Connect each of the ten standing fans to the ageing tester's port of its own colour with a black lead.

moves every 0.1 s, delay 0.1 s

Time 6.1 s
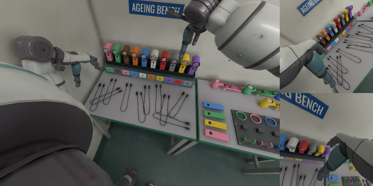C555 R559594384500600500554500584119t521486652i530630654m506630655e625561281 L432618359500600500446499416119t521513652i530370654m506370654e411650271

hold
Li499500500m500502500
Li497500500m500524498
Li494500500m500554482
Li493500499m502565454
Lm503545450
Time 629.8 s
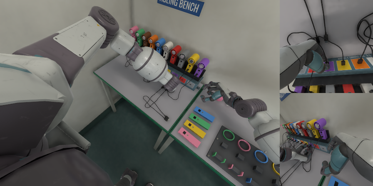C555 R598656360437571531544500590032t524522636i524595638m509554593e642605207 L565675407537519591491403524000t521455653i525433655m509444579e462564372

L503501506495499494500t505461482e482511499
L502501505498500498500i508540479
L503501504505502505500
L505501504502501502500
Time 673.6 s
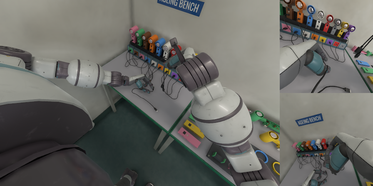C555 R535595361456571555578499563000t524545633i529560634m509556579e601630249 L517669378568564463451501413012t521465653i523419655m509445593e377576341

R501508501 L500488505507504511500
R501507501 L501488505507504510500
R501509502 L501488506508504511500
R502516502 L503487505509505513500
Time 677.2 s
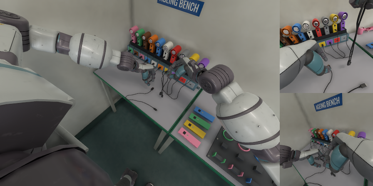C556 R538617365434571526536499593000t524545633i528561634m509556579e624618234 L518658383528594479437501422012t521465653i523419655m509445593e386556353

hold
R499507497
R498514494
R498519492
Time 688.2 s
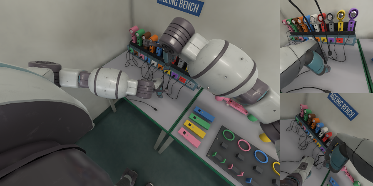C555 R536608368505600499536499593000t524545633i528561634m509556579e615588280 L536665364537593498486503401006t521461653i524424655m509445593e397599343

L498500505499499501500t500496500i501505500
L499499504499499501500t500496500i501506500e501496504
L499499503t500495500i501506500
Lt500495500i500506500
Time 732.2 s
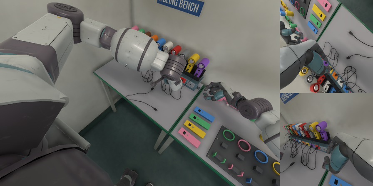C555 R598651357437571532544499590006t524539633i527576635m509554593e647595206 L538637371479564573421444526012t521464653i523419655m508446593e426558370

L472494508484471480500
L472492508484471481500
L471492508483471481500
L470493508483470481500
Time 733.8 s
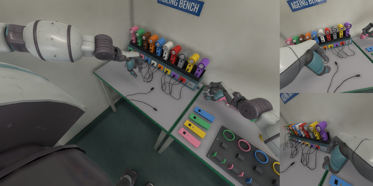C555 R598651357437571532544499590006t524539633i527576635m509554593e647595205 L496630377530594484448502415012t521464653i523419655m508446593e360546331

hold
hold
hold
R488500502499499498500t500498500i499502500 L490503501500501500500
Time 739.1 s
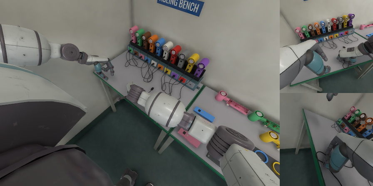C555 R485685373499600509486491599000t524545633i528565635m509554593e584621275 L451643382528594479437502422012t521464653i523419655m508446593e346532311

Ri500497499
Rt500504500
Rt500505500i500499500
Rt500501499i500498499
Rt501505497i501494497m500500497
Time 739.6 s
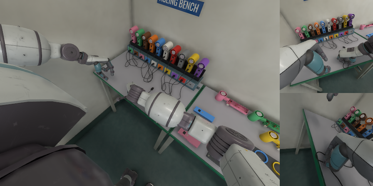C555 R485686373499600509486491599000t524547633i528564635m509554592e583621275 L451643382528594479437502422012t521464653i523419655m508446593e346532311

Rt502508496i502491495m500499496
Rt502510495i502490494m500499496
Rm500500496
Rm500500496
Rm500500496
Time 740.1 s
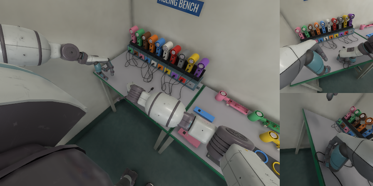C555 R485686373499600509486491599000t525547633i530563635m509554587e583621275 L451643382528594479437502422012t521464653i523419655m508446593e346532311

Rm500500496
Rm500500496
R499502500m500500496
R499499500
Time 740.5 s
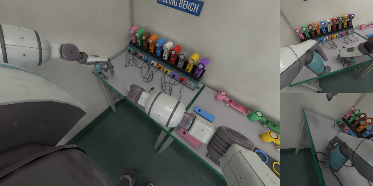C555 R485686373499600509486491599000t525547633i530563635m509554582e584621275 L451643382528594479437502422012t521464653i523419655m508446593e346532311

R499494500m500501498
R500488500
R501483500m500502498
R502481500500501501500
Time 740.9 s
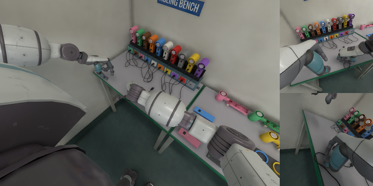C556 R485681373499600509486491599000t525547633i530563635m509555579e585620275 L451643382528594479437502422012t521464653i523419655m508446593e346532310

R504479499e508492503
R508475499500502502500e512491502
R512468499501504503500e515492498
R518463499502508507500e519497491 L500501500
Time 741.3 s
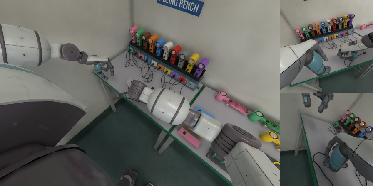C556 R488671373496599510490490599000t525547633i530563635m509556578e589617275 L451643382528594479437502422012t521464653i523419655m508446593e347532311

R524459498502512510500e521500486 L502501500
R528460497503514512500e522504481 L510503501
R530460497504516513500e520507478 L520506502
R531461497504517513500e518508476 L532510503
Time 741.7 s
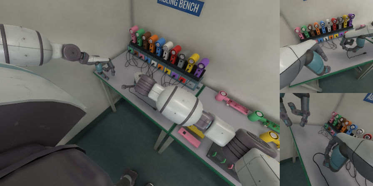C555 R498654372483597516510485598000t525547633i530563635m509556578e598618268 L455644383528594479437502422012t521464653i523419655m508446593e348534314

R532462497503517514500e515508476 L540512505
R532462497504516514500e513508477 L548513506
R531462496504517514500e511509478 L552516506
R530462496504518515500e506511479 L554516506
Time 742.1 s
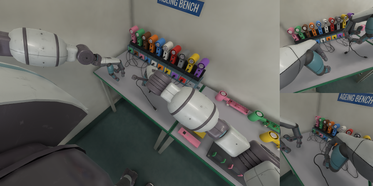C555 R510638371469591527536485592000t525547633i530563635m509556578e604622259 L473650385528594479437502423012t521464653i523419655m508446593e356543325

R529460497505520516500e501512481 L554515507
R527461497505522517500e495515483 L553515506
R524463497505522518500e490516486 L551515506
R520467498505520516500e488515490 L543513505
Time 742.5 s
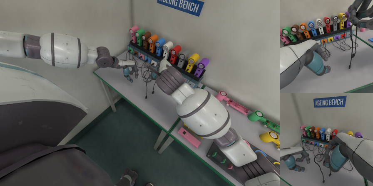C555 R521621371458580543563492577000t525547633i530563635m509556578e603627252 L495656388528594479437502423012t521464653i523419655m508446593e368555338

R515473498504516513500e487512494 L535510504
R510481499503512510500e488509497 L525507503
R506488499502508506500e491506499 L517504502
R503495500501505503500e495503500 L507503501
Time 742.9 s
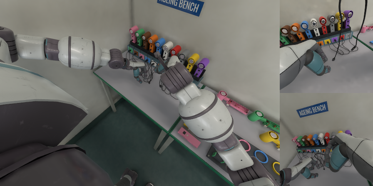C555 R526612371455571554577500564000t525547633i530563635m509556578e599631250 L506659389528594479437502422012t521464653i523419655m508446593e376562344

hold
L500500500
hold
hold
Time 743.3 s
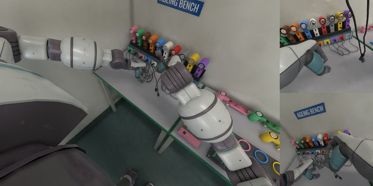C555 R527612371456571555578500563000t525547633i530563635m509556578e598631250 L507659389528594479437502422012t521464653i523419655m508446593e376562344

hold
hold
hold
hold
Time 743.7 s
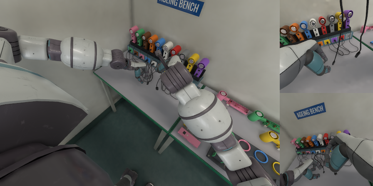C555 R527612371456571555578500563000t525547633i530563635m509556578e598631250 L507659389528594479437502422012t521464653i523419655m508446593e376562344

hold
hold
hold
hold
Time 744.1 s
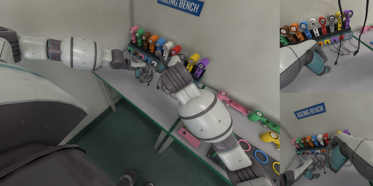C555 R527612371456571555578500563000t525547633i530563635m509556578e598631250 L507659389528594479437502422012t521464653i523419655m508446593e376562344

hold
hold
hold
hold
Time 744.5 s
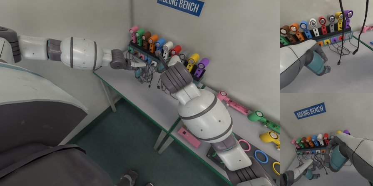C555 R527612371456571555578500563000t525547633i530563635m509556578e598631250 L507659389528594479437502422012t521464653i523419655m508446593e376562344

hold
hold
hold
hold
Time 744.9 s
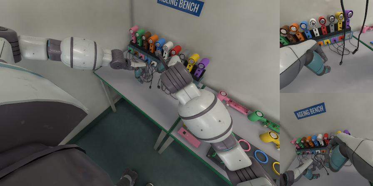C555 R527612371456571555578500563000t525547633i530563635m509556578e598631250 L507659389528594479437502422012t521464653i523419655m508446593e376562344

hold
hold
hold
hold
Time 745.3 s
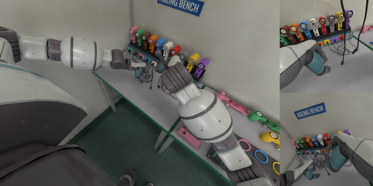C555 R527612371456571555578500563000t525547633i530563635m509556578e598631250 L507659389528594479437502422012t521464653i523419655m508446593e376562344

hold
hold
hold
hold
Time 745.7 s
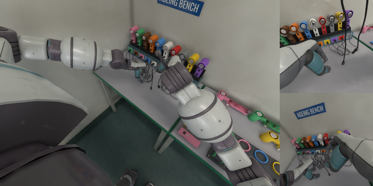C555 R527612371456571555578500563000t525547633i530563635m509556578e598631250 L507659389528594479437502422012t521464653i523419655m508446593e376562344

hold
hold
hold
hold
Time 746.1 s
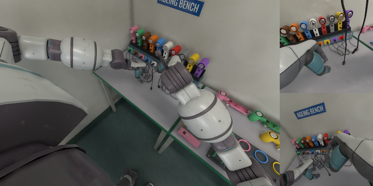C555 R527612371456571555578500563000t525547633i530563635m509556578e598631250 L507659389528594479437502422012t521464653i523419655m508446593e376562344

hold
hold
L501498494500496500500
L503496488500490501500
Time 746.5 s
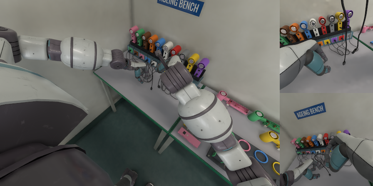C555 R527612371456571555578500563000t525547633i530563635m509556578e598631250 L507659389529594479437502422012t521464653i523419655m508446593e376562344

L505495480501484501500
L508494476502480500500
L514498473502478500500
L520502474502479500500
